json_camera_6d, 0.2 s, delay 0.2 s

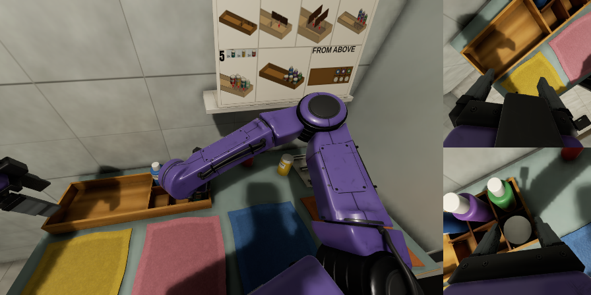R -86 135 550, 5 31 95, 100 6 -7, 72. L -435 122 379, 17 58 79, 77 43 -48, 94. Base. Head -25 42. Camera 1357, 0 -74 -67
{"right": {"position": [-0.086, 0.135, 0.550], "rotation": [0.077, -0.949, 0.306, 0.996, 0.058, -0.068], "gripper": 0.072}, "left": {"position": [-0.435, 0.122, 0.379], "rotation": [0.619, -0.689, 0.377, 0.768, 0.428, -0.477], "gripper": 0.094}, "base": [0.000, 0.000, 0.000], "head": [-0.436, 0.732]}

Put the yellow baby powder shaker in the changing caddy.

{"right": {"position": [-0.085, 0.123, 0.538], "rotation": [0.077, -0.949, 0.306, 0.996, 0.059, -0.068], "gripper": 0.072}, "left": {"position": [-0.435, 0.122, 0.379], "rotation": [0.619, -0.689, 0.377, 0.768, 0.428, -0.477], "gripper": 0.094}, "base": [0.000, 0.000, 0.000], "head": [-0.435, 0.732]}
